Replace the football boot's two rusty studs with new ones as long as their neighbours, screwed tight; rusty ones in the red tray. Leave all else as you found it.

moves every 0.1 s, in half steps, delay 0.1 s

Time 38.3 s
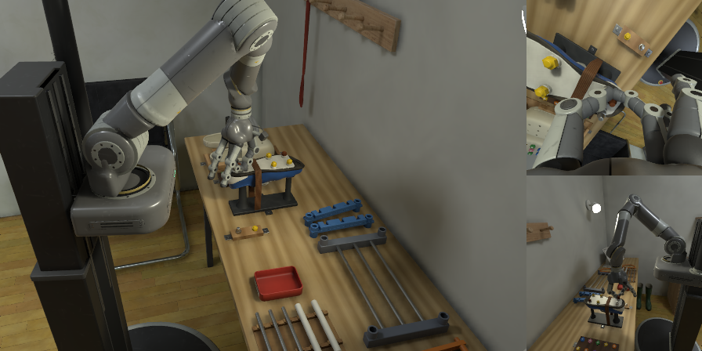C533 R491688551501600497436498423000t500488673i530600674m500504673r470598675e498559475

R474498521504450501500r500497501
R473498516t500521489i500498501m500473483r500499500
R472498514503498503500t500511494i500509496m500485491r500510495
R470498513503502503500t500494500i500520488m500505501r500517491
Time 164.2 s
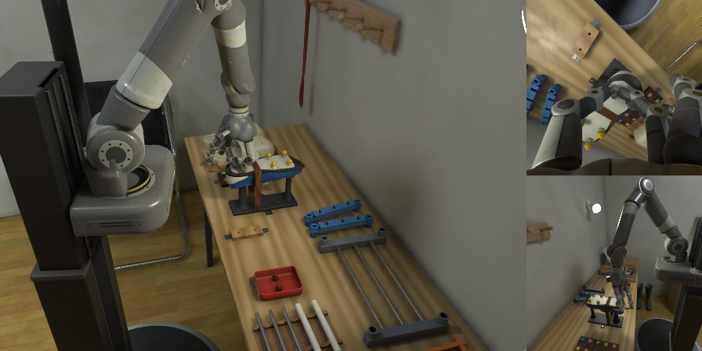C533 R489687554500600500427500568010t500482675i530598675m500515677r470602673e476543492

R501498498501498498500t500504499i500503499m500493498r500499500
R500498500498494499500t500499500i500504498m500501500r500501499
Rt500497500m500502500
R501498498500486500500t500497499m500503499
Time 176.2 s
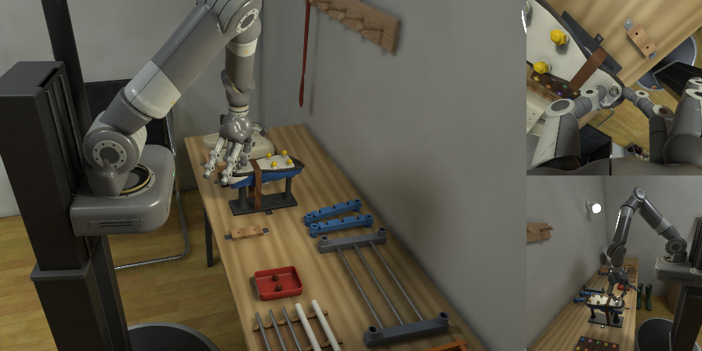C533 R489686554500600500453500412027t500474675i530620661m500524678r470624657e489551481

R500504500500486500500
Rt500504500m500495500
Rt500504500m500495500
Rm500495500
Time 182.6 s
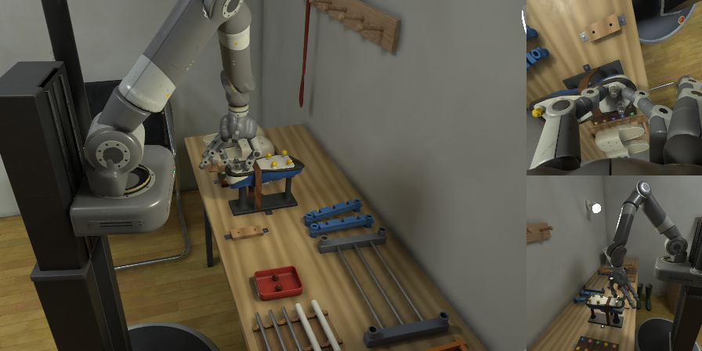C533 R489687554500600500400500502026t500475675i530612667m500524678r470616664e480545487

R500500500500398500500i500506495
R500500500500400500500t500499500i500505496
R500500500500400500500i500505495r500502499
R500500500500402500500i500505496e540532469
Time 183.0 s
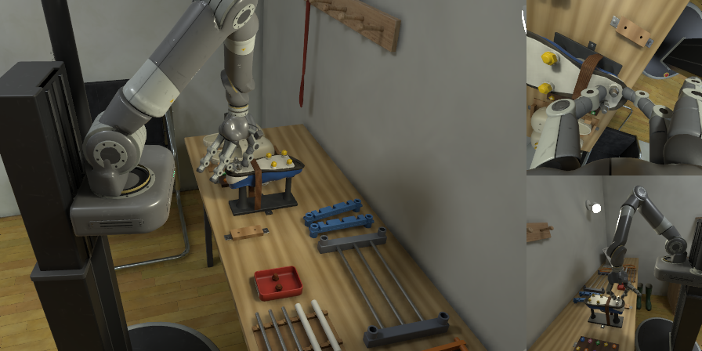C533 R489687554500600500436500423027t500474676i530618662m500524678r470624657e488550482

R500502500500418500500t500504500i500506494m500496500e550542464
R501504498502454501500
R500504500500484500500m500496500
Rt500504500m500496500
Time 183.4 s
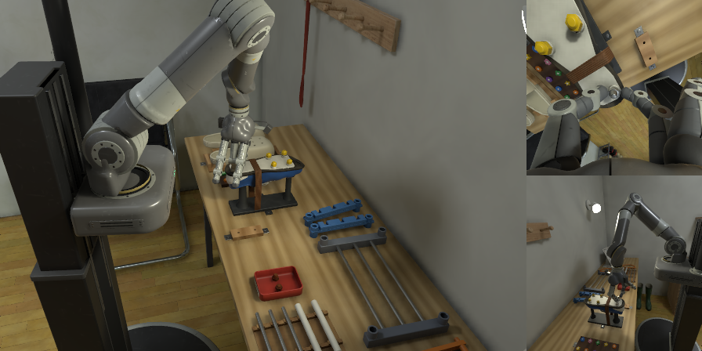C533 R489687554500600500471500404021t500477676i530620661m500521678r470624658e494556477

Rt500504500m500496500
Rt500504500m500496500
Rt500504500m500496500
Rt500503499m500496498
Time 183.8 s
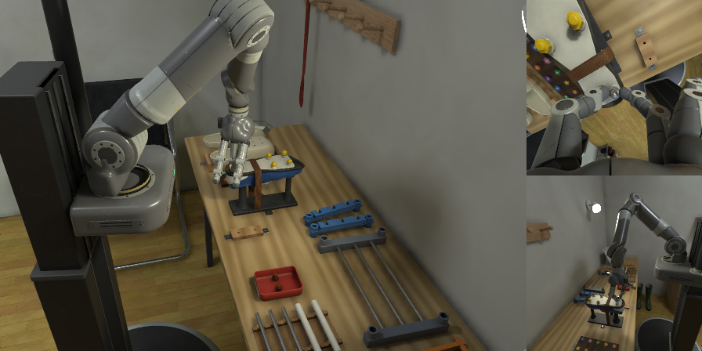C533 R489687554500600500471500404015t500480676i530619662m500518678r470623658e494556478

Rt500513495i500502498m500480491r500498501
R499500497500518500500t500522489i500499501m500466481r500495504
R498500499500558500500t500527486i500495504m500461477r500491507e483484511
R500500500500588500500i500494505m500462478r500493506e467470523
R500498500500600500500t500526487i500493505r500495504e447458537
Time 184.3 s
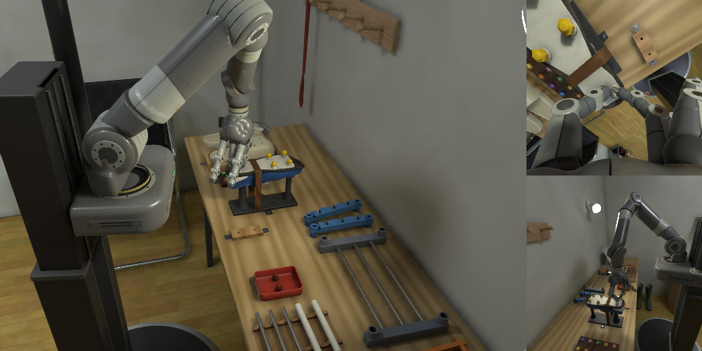C533 R489687554500600500452500412010t500482675i530617664m500515677r470615665e493554479

R500498500500602500500i500494504r500497502
R500498500500602500500
R501498498500602500500
R500498500501604498500
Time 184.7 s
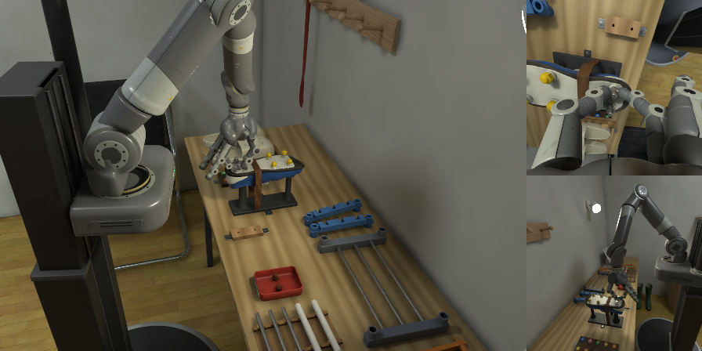C533 R489687554500600500404499472010t500482675i530606672m500515677r470608670e484547486

R500498500501606498500i500503498r500501499
R501498498500606500500
R501498498500600500500
R500498500500562500500
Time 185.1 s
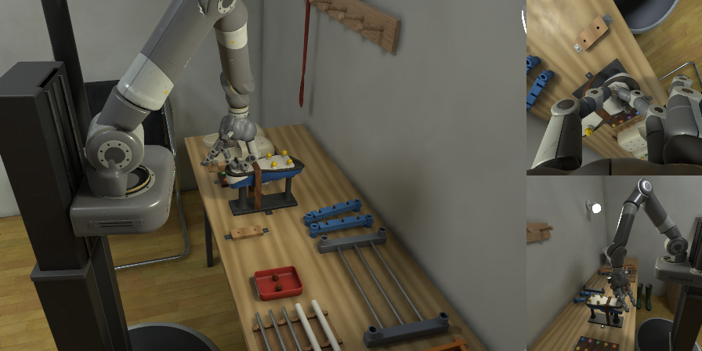C533 R489687554500600500414500551010t500482675i530604673m500515677r470604673e477544490

Rt500520491i500503498m500470485r500504498
Rt500507497i500501499m500489496r500502499
R501498498500496500500t500499500i500501500m500501500r500501500
Rt500498500i500501500m500502500
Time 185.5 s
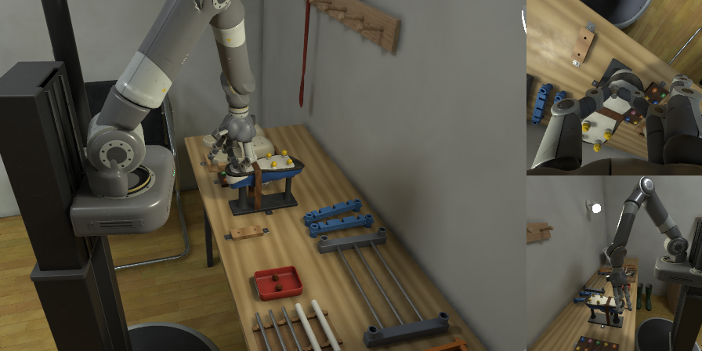C533 R489687554500600500431500572011t500482675i530604673m500516677r470605672e475543492

R501496498500490500500t500497500m500503500
R500496500500452500500t500496500m500503500r500499501
R498496499500414500500t500495500i500509494m500504500r500511493
R500498500500398500500i500515489m500504500r500513491
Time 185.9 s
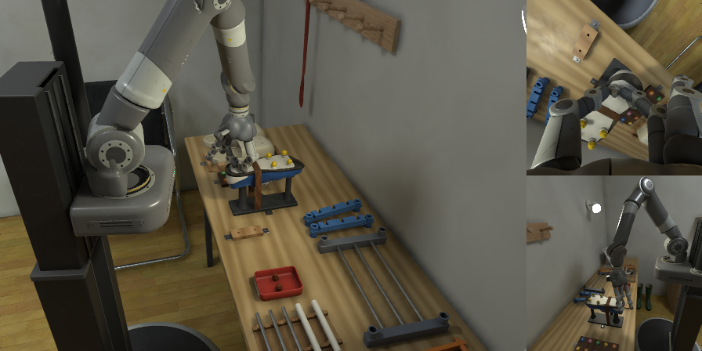C533 R489687554500600500419500559017t500479675i530604673m500519677r470603673e476543490

R500500500500396500500t500497500i500513491r500514489
R500500500501394498500t500498501i500507495r500507495
R500500500500394500500i500505496r500506496
R500500500500398500500i500506495m500501501r500505496
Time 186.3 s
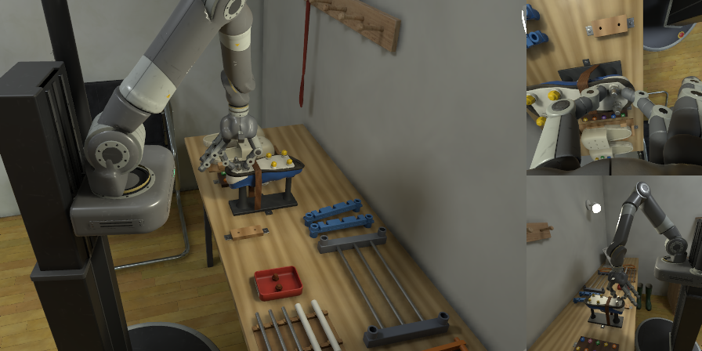C533 R489686554500600500401500483025t500475675i530616664m500523677r470614666e482546486

R500502500500400500500i500508493r500505495
R498500499500400500500i500505496r500505496
R498500499500402500500i500505496r500508492e544536469
R500500500500434500500r500509492e547540467
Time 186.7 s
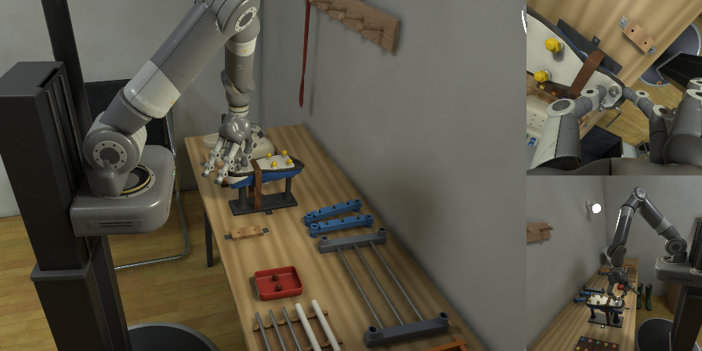C533 R489686554500600500443500418027t500474676i530622660m500524678r470617664e488550482

R502500501500472500500r500505496e528526480
Ri500502498r500505496
hold
hold
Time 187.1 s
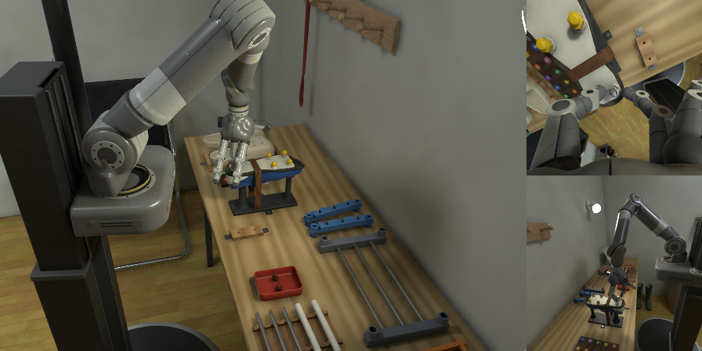C533 R489686554500600500472500404027t500474676i530623659m500524678r470623658e495556477

R503504499500504500500t500503500i500502498m500497500r500501499
R500506500t500506500m500494500
R500502500500502500500
R500500500t500506500m500494500
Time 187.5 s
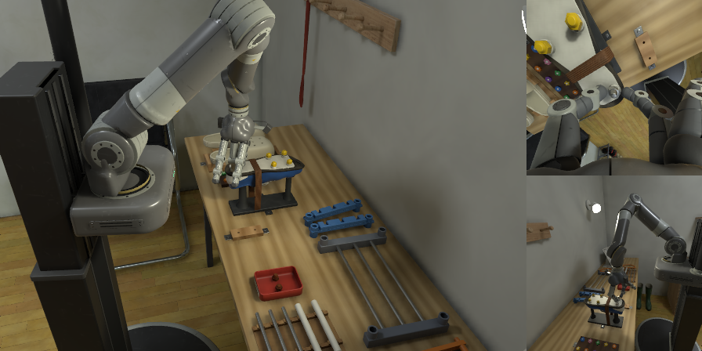C533 R489687554500600500470500405023t500476676i530622659m500522678r470623658e495556477

Rt500506500m500494500
Rt500501500m500494500
Rt500505498i500502498m500492497r500501499
R501500498500506500500t500515493i500499500m500476488r500498502
